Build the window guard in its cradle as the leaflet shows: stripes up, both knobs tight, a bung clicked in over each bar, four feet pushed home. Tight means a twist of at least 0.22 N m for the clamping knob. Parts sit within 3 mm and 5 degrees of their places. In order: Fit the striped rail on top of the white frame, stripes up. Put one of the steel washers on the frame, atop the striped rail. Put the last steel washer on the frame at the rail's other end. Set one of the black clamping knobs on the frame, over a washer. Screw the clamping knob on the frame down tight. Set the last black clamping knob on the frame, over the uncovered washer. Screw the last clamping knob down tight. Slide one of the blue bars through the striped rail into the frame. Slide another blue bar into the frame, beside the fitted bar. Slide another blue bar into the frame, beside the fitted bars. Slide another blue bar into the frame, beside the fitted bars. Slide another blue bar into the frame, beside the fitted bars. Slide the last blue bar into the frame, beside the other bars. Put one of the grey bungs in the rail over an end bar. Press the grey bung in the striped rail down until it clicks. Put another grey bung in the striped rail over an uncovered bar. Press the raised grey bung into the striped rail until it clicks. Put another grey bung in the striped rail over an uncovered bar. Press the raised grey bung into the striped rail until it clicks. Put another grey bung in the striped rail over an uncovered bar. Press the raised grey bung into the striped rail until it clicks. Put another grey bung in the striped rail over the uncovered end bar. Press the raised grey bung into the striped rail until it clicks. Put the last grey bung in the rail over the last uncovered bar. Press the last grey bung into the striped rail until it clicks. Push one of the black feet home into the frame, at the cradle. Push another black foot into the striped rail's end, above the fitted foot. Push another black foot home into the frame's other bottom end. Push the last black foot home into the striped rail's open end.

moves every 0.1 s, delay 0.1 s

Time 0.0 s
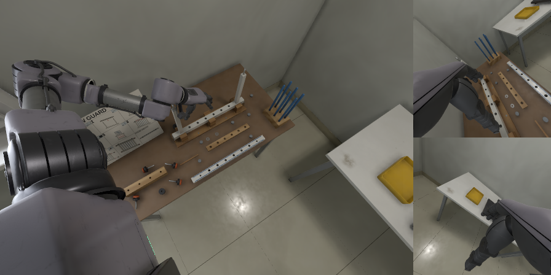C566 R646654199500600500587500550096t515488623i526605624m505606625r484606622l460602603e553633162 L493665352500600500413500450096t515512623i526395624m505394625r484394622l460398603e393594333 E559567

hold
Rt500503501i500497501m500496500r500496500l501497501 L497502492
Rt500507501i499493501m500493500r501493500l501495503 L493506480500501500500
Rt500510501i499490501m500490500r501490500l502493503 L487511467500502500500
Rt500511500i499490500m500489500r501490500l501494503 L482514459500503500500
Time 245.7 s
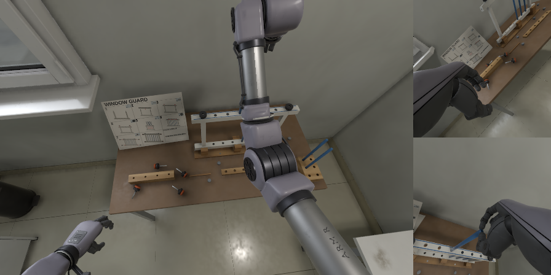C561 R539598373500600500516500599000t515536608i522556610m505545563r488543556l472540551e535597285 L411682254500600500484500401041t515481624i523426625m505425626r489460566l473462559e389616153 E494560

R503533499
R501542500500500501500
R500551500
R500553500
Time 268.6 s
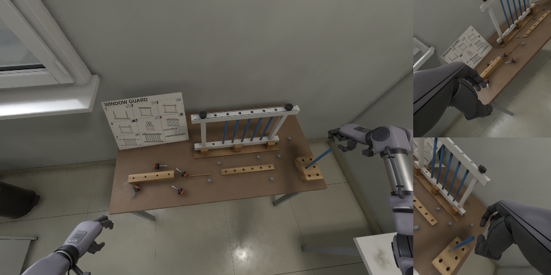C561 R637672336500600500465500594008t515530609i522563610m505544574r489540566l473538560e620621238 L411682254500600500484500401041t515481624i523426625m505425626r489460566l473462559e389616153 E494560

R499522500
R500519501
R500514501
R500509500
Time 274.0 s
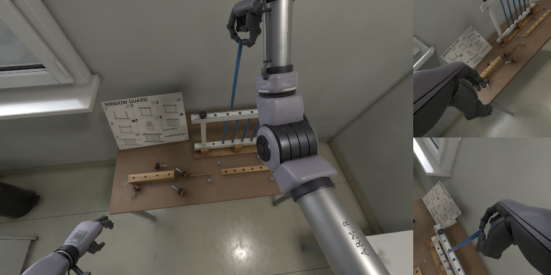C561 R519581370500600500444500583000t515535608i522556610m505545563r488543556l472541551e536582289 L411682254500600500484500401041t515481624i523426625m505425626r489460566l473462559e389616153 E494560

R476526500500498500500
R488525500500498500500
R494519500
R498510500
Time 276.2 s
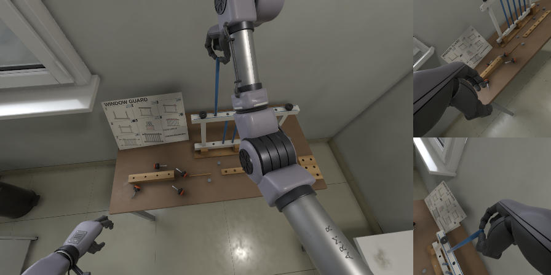C561 R511595373500600500442500581000t515535608i522556610m505545563r488543556l472541551e532588287 L411682254500600500484500401041t515481624i523426625m505425626r489460566l473462559e389616153 E494560

R500504500
hold
hold
hold
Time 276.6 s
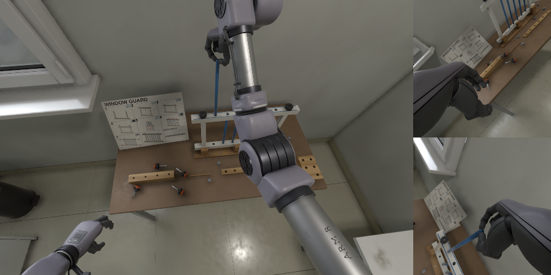C561 R511597373500600500442500581000t515535608i522556610m505545563r488543556l472541551e531589286 L411682254500600500484500401041t515481624i523426625m505425626r489460566l473462559e389616153 E494560

hold
R502504495502500501500
R504511490504500502500
R503525491503500501500
R501537496
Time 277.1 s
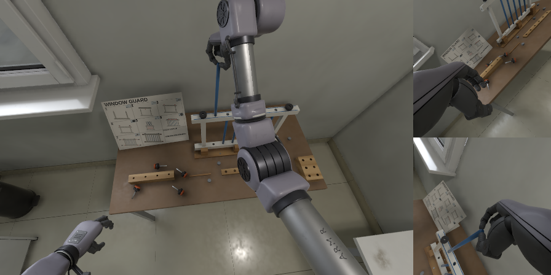C561 R512603370499600504442496581000t515535608i522556610m505545563r488543556l472541551e531597284 L411682254500600500484500401041t515481624i523426625m505425626r489460566l473462559e389616153 E494560

R500549500
R500555500
R500559500
R500557500
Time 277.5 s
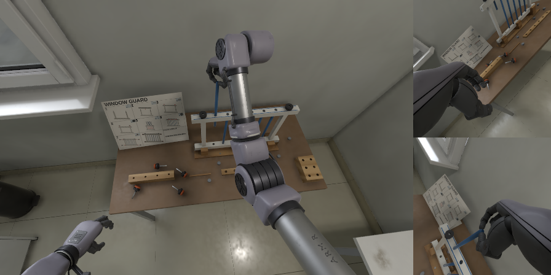C561 R512626370499600503442497581000t515535608i522556610m505545563r488543556l472541551e531609278 L411682254500600500484500401041t515481624i523426625m505425626r489460566l473462559e389616153 E494560

R501558500
R500557500
R500558500
R500554500
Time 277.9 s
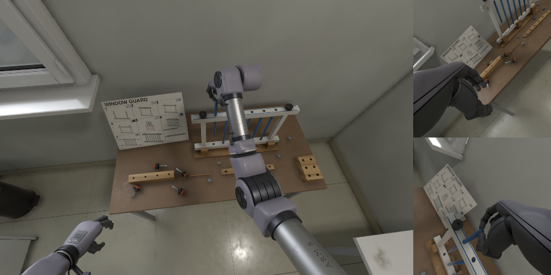C561 R512649370499600503442497581000t515535608i522556610m505545563r488543556l472541551e533618273 L411682254500600500484500401041t515481624i523426625m505425626r489460566l473462559e389616153 E494560

R500542500
R500528500
R500513500
R500505500t504516492
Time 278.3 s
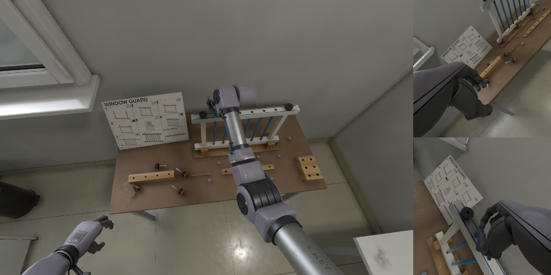C561 R512660370499600503442497581000t515535608i522556610m505545563r488543556l472541551e534621271 L411682254500600500484500401041t515481624i523426625m505425626r489460566l473462559e389616153 E494560

hold
hold
hold
hold
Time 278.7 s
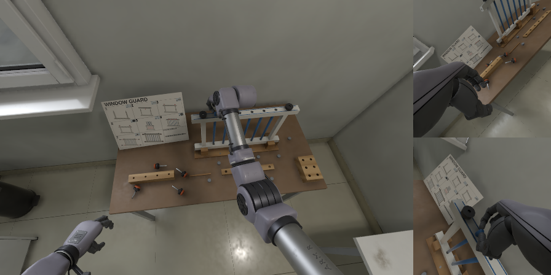C561 R512660370499600503442497581000t515535608i522556610m505545563r488543556l472541551e534621271 L411682254500600500484500401041t515481624i523426625m505425626r489460566l473462559e389616153 E494560

hold
hold
hold
R500501500
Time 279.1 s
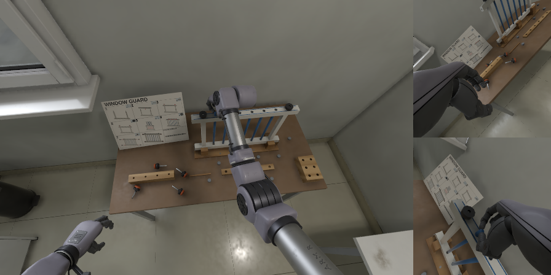C561 R512660370499600503442497581000t515535608i522556610m505545563r488543556l472541551e534621271 L411682254500600500484500401041t515481624i523426625m505425626r489460566l473462559e389616153 E494560

R501503500
R501505500
R501505500
R500505500
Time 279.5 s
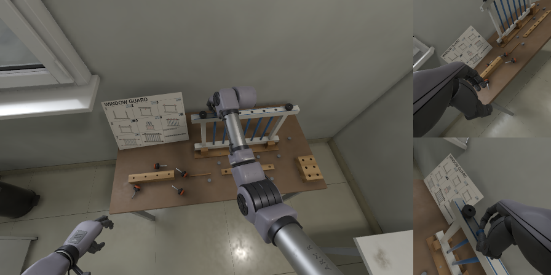C561 R512661370499600503442497581000t515535608i522556610m505545563r488543556l472541551e534622271 L411682254500600500484500401041t515481624i523426625m505425626r489460566l473462559e389616153 E494560

R500505500
hold
hold
hold
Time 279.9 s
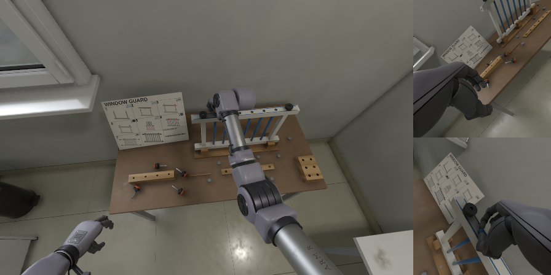C561 R512663370499600503442497581000t515535608i522556610m505545563r488543556l472541551e534622271 L411682254500600500484500401041t515481624i523426625m505425626r489460566l473462559e389616153 E494560

R500500500t502508497i499492495
Rt500500499i500499500
Rt500499500i500501500
Rt500499500
Rt500499500i500501500
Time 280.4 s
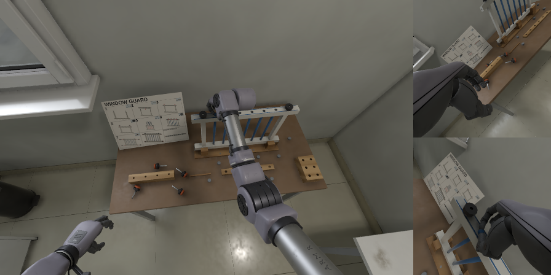C561 R512663370499600503442497581002t515534608i522556610m505545563r488543556l472541551e534622271 L411682254500600500484500401041t515481624i523426625m505425626r489460566l473462559e389616153 E494560

Rt500496500i500505500m500499505r500498504l500498503
Rt500497500m500498507r500499505l501497505
Rm500498508r500499506l501498506
Rm500500506r500499506l500499505
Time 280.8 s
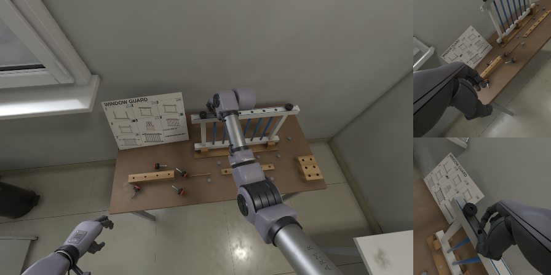C561 R512663370499600503442497581006t515531608i522561610m505543568r488542560l473538554e534622271 L411682254500600500484500401041t515481624i523426625m505425626r489460566l473462559e389616153 E494560

Ri500501500m500501504l500500504
R500494500t501500500r500499504
R500483500
R500475500m500500501
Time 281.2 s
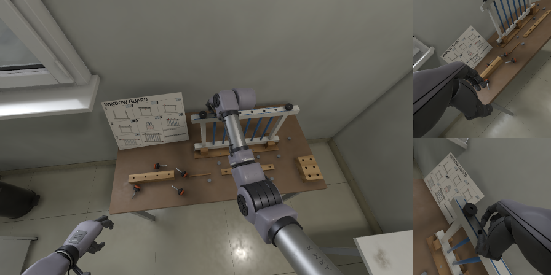C561 R512661370499600503442497581007t515531608i522562610m505544573r489540565l473538559e534622271 L411682254500600500484500401041t515481624i523426625m505425626r489460566l473462559e389616153 E494560

R500476500
R500483500500500501500
hold
R500498500
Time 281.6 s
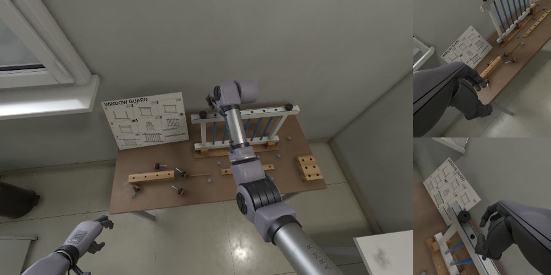C561 R512653370498600504442496581007t516531608i522562610m505544574r489540566l473538559e533620272 L411682254500600500484500401041t515481624i523426625m505425626r489460566l473462559e389616153 E494560

hold
hold
hold
R508504487 L487505501500505500500t500497500i500503500m500504499
R516508474 L473512502500510500500t500496500i500504500m500506499
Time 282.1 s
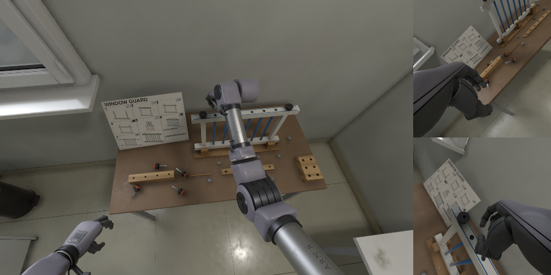C561 R513653369498600504442496581007t516531608i522562610m505544574r489540566l473538559e534622270 L410683255500600500482500402040t515481624i523426625m505426625r489460566l473462559e386613154 E494560

R523513460499501500500 L459521503500515500500t500496500i500504500m500505500
R527513456 L456526506500517500500t500497500i500504500m500504500
R531514456499502499500 L455525507500517500500t500497500i500504500m500504500
R530514458 L454522507500516501500t500497500m500503500
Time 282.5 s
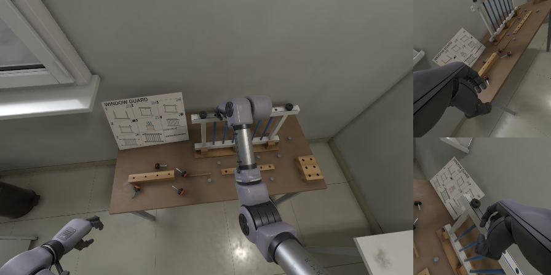C561 R523658352499600504443496582007t516531608i522562610m505544574r489540566l473538559e537637256 L393693257500600500460500408030t515476624i522432625m505432625r489460566l473462559e373602166 E494560

R527515459499501500500 L454517503500516501500t500497500
R528516459499501500500 L455514500500516500500t500497500i500502500m500501500
R528517458 L453508495500516500500t500501500i500500501
R528518455499502500500 L451501490500517500500t499500500i500499500
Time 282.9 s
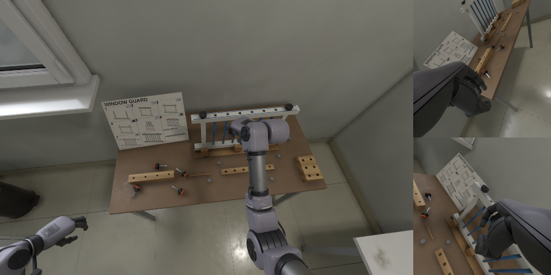C561 R536665333499600504445496583007t516531608i522562610m505544574r489540566l473538559e543647241 L371699256500600500438500421025t515474624i522434626m505434625r489460566l473462559e370601176 E494560

R528519452 L449496485500518500500t499499500i500499500m500499500
R526520450498502500500 L449494481500518500500
R526519450498502500500 L456497482500515500500t500499500i500501500
R527518450499503500500 L467501487500512500500
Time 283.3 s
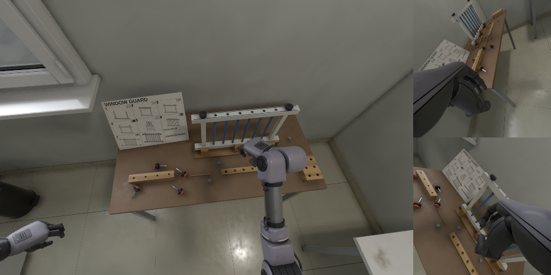C561 R546672313499600502448497585007t516531608i522562610m505544574r489540566l473538559e553654221 L351697250500600501422501437025t515473624i522433625m505433625r489460566l473462559e369603182 E494560

R527518450499503499500 L479504493499508500500m500501500
R527518449 L491504497
R527517451499502500500
R528517451499503500500
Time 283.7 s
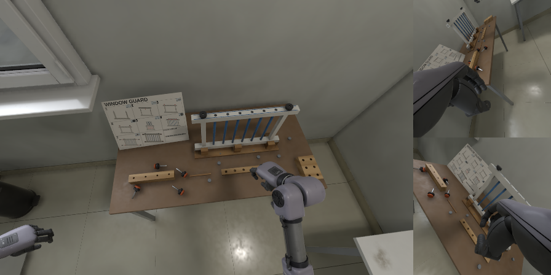C561 R556678294500600502450498587007t516531608i522562610m505544574r489540566l473538559e569654197 L348698249501600500419501442024t515473624i522434625m505434625r489460566l473462559e371608186 E494560

R528518452499504500500
R527518453499504500500
R525517458499503500500
R519513467499503500500
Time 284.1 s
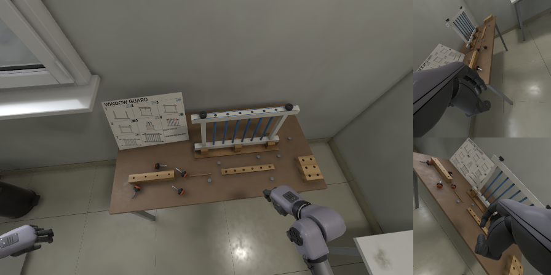C561 R568686274500600500455500589007t516531608i522562610m505544574r489540566l473538559e590643175 L348698249501600500419500441024t515473624i522434625m505434625r489460566l473462559e371608186 E494560

R512508480
R505504491
hold
hold
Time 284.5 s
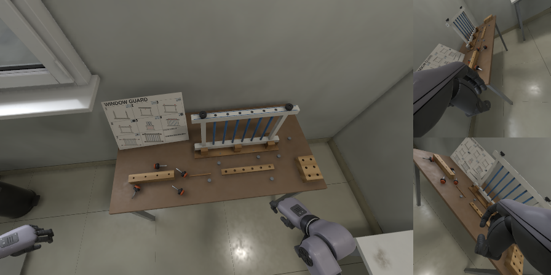C561 R570688270500600500456500590007t516531608i522562610m505544574r489540566l473538559e596638169 L348698249500600500419500441024t515473624i522434625m505434625r489460566l473462559e371608186 E494560

L499500500
hold
hold
B500499500
B502495498
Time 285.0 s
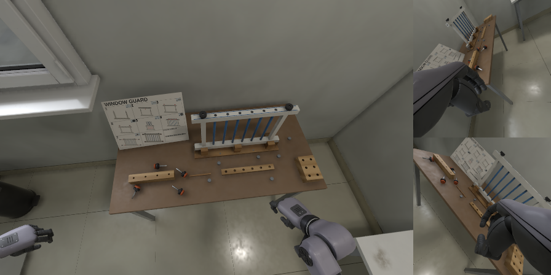C561 R570688270500600500456500590007t516531608i522562610m505544574r489540566l473538559e596638169 L348698249500600500419500441024t515473624i522434625m505434625r489460566l473462559e371608186 E494560

B504487496
B506479494
B508471493
B510464491
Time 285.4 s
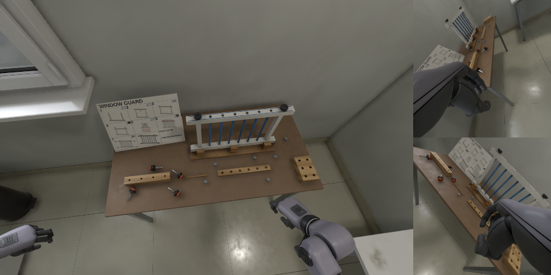C560 R575688274500600500455500589007t516531608i522562610m505544574r489540566l473538559e601638174 L353698250500600500420500440024t515473624i522434625m505434625r489460566l473462559e376608186 E494560

B511457489
B513450486
B515444485
B516439484
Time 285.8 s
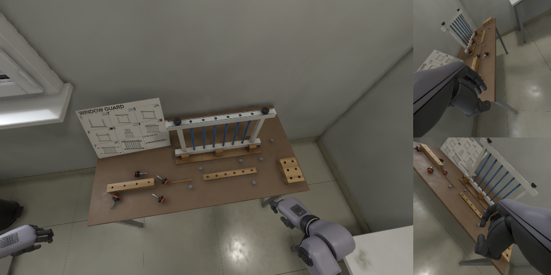C560 R579687275500600500456500590007t516531608i522562610m505544574r489540566l473538559e602637173 L357697255500600500419500442024t515473624i522434625m505434625r489460566l473462559e377607190 E494560

B517437483
B518434482
B519429481
B519427480
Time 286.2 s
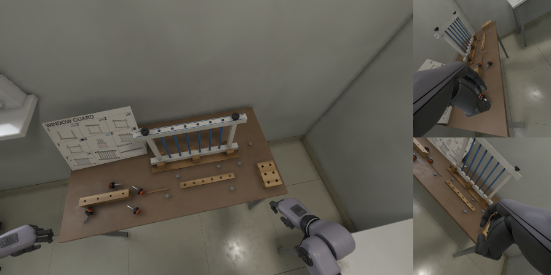C560 R581687277500600500457500590007t516531608i522562610m505544574r489540566l473538559e603637175 L359697259500600500418500442024t515473624i522434625m505434625r489460566l473462559e378607193 E494560

B519427480
B519428481
B519428481
B518430481
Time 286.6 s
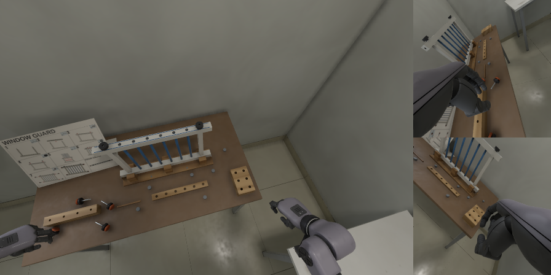C560 R576689275500600500457500590007t516531608i522562610m505544574r489540566l473538559e601639174 L354699256500600500418500442024t515473624i522434625m505434625r489460566l473462559e376609193 E494560

B518430481
B517435483
B516438484
B515445485
